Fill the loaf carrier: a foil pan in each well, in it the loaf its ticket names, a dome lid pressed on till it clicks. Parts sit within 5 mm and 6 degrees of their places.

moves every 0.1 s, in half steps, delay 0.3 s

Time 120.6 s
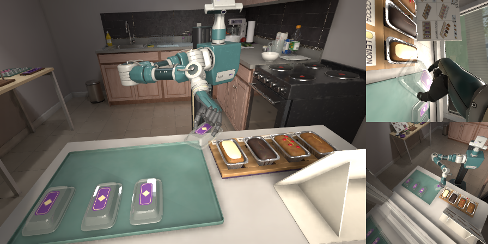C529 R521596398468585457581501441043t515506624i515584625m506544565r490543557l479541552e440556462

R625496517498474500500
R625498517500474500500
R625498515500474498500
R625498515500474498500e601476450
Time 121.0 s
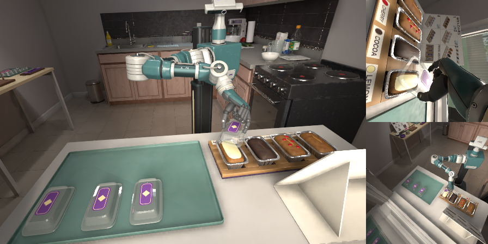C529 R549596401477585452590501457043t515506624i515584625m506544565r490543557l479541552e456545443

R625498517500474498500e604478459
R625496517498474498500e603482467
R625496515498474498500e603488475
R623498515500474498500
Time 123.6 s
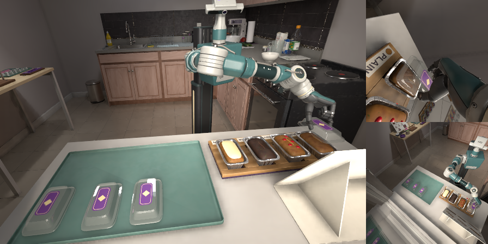C529 R632602409507585447599500514043t515507624i515584625m506544565r490543557l479541552e525539422

R500512502
R500524498500498500500
R502532496500496500500
R502534498
R502530502
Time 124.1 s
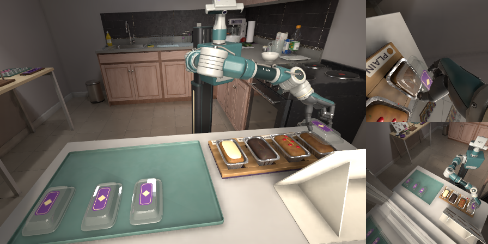C529 R632604409507585447599500514043t515507624i515584625m506544565r490543557l479541552e525540422

R500524502
R500520502
R500514502
R502508502
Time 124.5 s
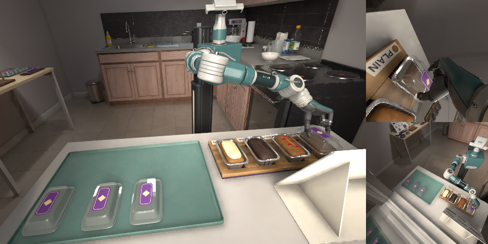C529 R632611408508585448599500515043t515506624i515584625m506544565r490543557l479541552e525544421

R500508502
R500512502
R500514502e504502500
R500518502
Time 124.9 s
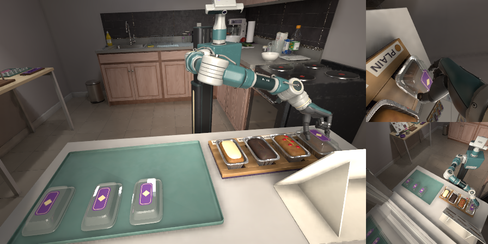C529 R632613408508585447599500515046t514504624i514585625m506544565r490543557l479541552e526546421

R500524502t503511500i502491500
R498530502
R496534502
R498536502t506512501
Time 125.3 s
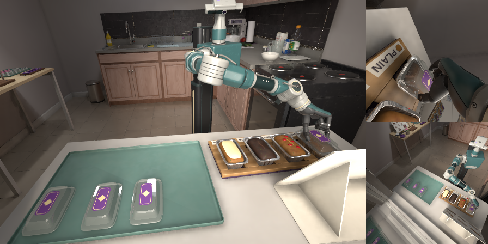C529 R632614408509584447599499515047t513503624i513586625m506544565r490543557l479541552e526546421

R498538500t505511501
R496540500
hold
R496540498
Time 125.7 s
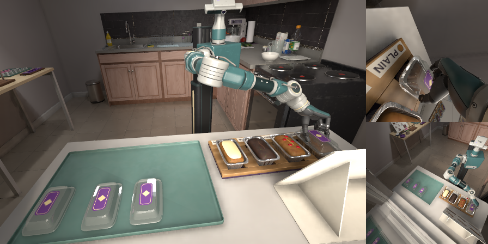C529 R632616409509584446599499515048t510502623i512587625m506544565r490543557l479541552e526548421

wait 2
R496528498
R496514498
R498496498
R498478500
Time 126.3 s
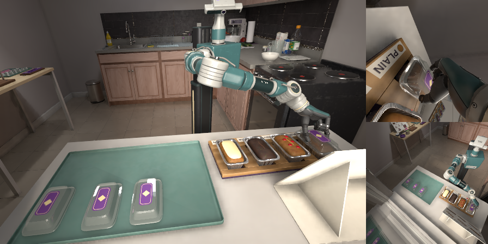C529 R632616409509584446599499515049t509502623i512587625m506544565r490543557l479541552e526549421

R498464502t503511501
R500454504
R502456504t499511500e500468504
R502468504
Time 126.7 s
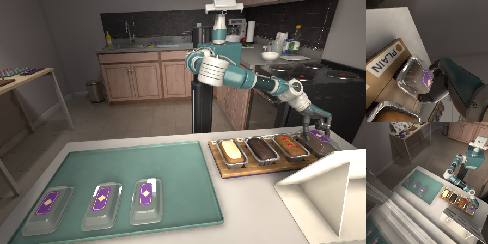C529 R632614408508585448599500515048t514503624i515587625m506544565r490543557l479541552e526546421

R502484504
R500500502
hold
R500502502
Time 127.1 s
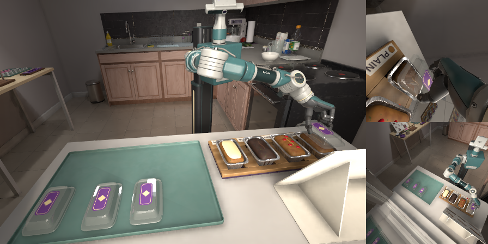C529 R632605408508585448599500515048t513503624i515588625m506544565r490543557l479541552e525540422

R502502504
hold
hold
Rt499510500
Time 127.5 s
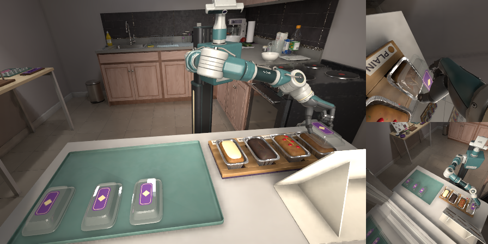C529 R632606408508585448599500515048t513503624i515588625m506544565r490543557l479541552e525540422

hold
hold
R500506502
R500514504
